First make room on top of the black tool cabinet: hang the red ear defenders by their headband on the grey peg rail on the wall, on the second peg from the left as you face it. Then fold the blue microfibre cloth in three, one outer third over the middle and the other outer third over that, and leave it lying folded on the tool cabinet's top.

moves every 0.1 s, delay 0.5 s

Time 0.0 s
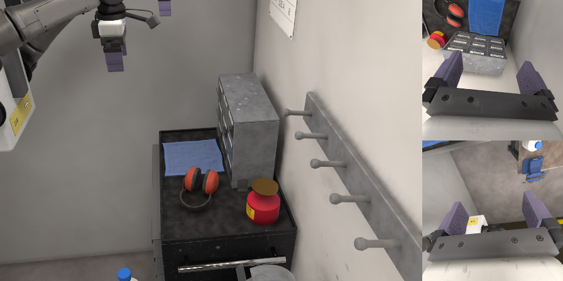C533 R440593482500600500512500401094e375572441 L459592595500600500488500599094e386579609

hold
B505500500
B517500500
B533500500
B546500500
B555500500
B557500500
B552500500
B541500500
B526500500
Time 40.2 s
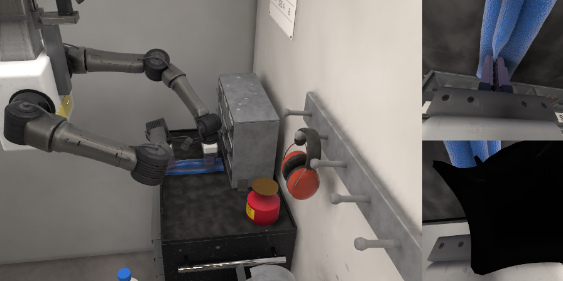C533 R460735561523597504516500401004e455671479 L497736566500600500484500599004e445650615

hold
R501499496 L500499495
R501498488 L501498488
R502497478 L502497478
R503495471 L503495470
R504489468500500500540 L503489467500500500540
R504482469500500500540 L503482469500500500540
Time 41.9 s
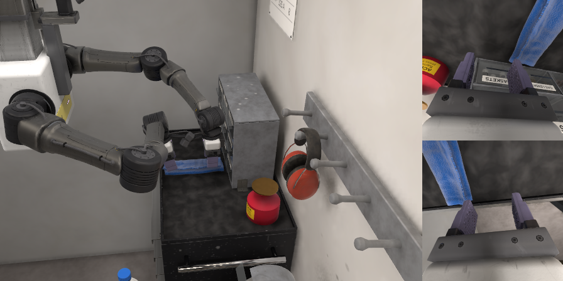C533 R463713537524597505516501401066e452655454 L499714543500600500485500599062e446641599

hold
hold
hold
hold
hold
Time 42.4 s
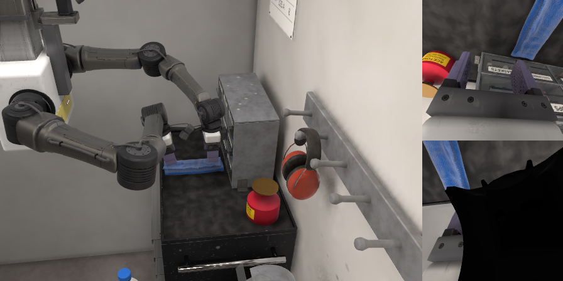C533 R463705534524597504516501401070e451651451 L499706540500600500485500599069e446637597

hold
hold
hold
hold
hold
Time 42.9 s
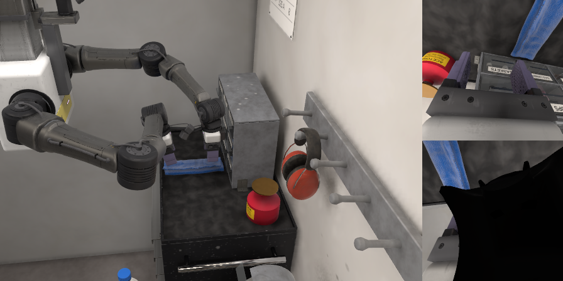C533 R463705534524597504516500401070e451651451 L499706540500600500485500599069e446637598

hold
hold
hold
hold
hold
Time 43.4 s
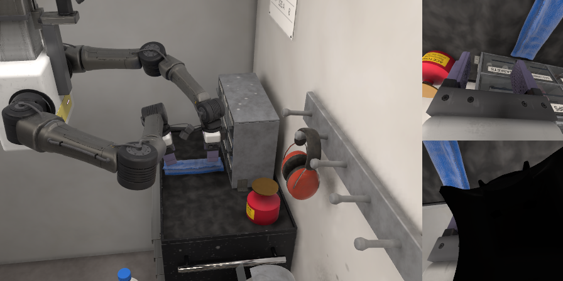C533 R463705535524597504516500401070e451651451 L499706540500600500485500599069e446637598

done
